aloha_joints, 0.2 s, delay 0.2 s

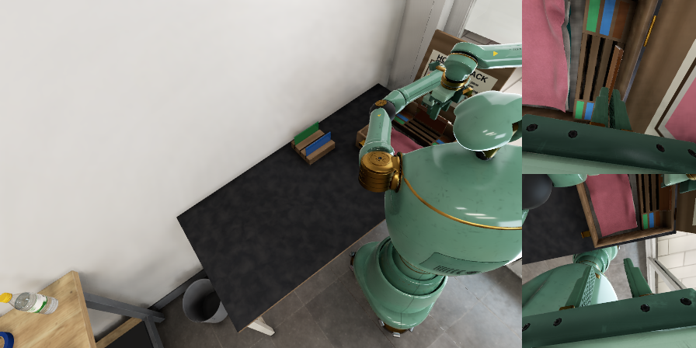R joints 129 7 -86 100 -94 112 13, 331 37 393, 0 -1 -100, 71 -70 1, 44. L joints 83 -1 -75 58 105 -110 -43, 565 -27 151, 6 -6 -100, 71 -70 8, 5. Torso joints 332. Base. Camera -445 364 1203, 50 25 -83, 18 -97 -19
[1.457, -0.015, -1.318, 1.011, 1.831, -1.913, -0.755, 0.04, 2.254, 0.122, -1.504, 1.751, -1.644, 1.955, 0.223, 0.40, 0.332, 0.000, 0.000, 0.000]

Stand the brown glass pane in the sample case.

[1.450, -0.015, -1.315, 1.001, 1.826, -1.905, -0.767, 0.00, 2.253, 0.122, -1.504, 1.751, -1.644, 1.955, 0.224, 0.40, 0.332, 0.000, 0.000, 0.000]
